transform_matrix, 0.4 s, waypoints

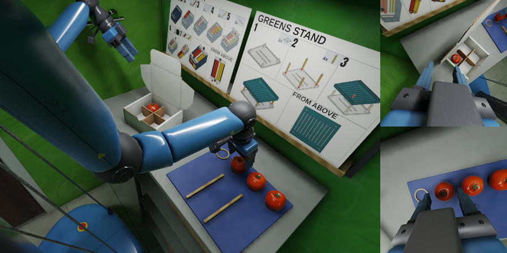R 552 -353 74, 28 -7 -96, -25 -97 0, 67. L 546 210 236, 38 -46 -80, -77 -63 0, 50. Base. Camera 75 -508 631, 57 46 -68, 68 -73 7
right matrix: 0.927 -0.249 0.282 0.552 -0.239 -0.968 -0.072 -0.353 0.291 -0.001 -0.957 0.074; gripper: 0.067
left matrix: 0.507 -0.773 0.382 0.546 -0.619 -0.635 -0.462 0.210 0.600 -0.002 -0.800 0.236; gripper: 0.050
base: 0.000 0.000 0.000

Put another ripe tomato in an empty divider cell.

right matrix: 0.926 -0.250 0.283 0.560 -0.239 -0.968 -0.073 -0.355 0.292 -0.001 -0.956 0.045
left matrix: 0.510 -0.771 0.382 0.546 -0.619 -0.637 -0.460 0.211 0.598 -0.001 -0.802 0.235
